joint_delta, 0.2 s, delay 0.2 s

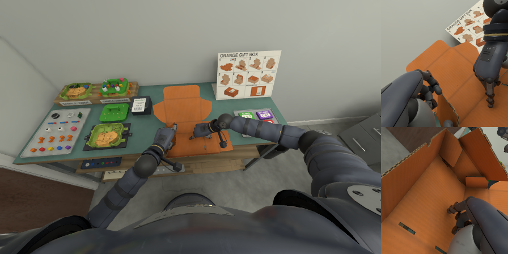R joints 47 42 -79 96 73 -39 -46, 478 -100 13, 22 -2 -98, 6 100 -1, 71, tips 16 -11 122, 15 105 124, 6 44 74, -10 40 66, -21 39 60. L joints -3 25 -40 129 -16 -49 34, 433 41 130, 46 -19 -87, -80 33 -50, 30, tips 15 -16 107, 16 -78 108, 6 -44 74, -10 -40 66, -22 -39 59. Torso joints 770. Base. Head -6 56. Camera 118 -7 670, 56 -6 -83, -10 -99 0

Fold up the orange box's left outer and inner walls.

R497495493486496495497485t503503501i503486504m500500500r500500501l500500500 L497570544543566501505499t501500499i500500500m500500501r500500500l500500500
